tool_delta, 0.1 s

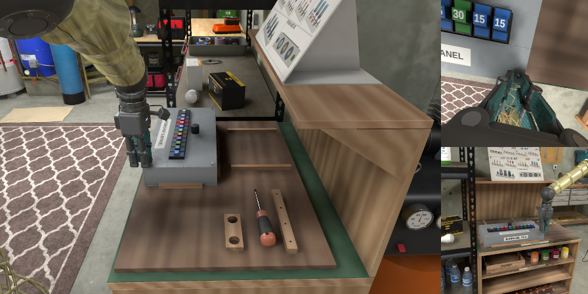R -209 461 727, 0 100 0, -9 0 -100, 16. Camera 558, 0 50 86, 100 -1 0

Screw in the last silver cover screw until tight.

R499502502500499489486
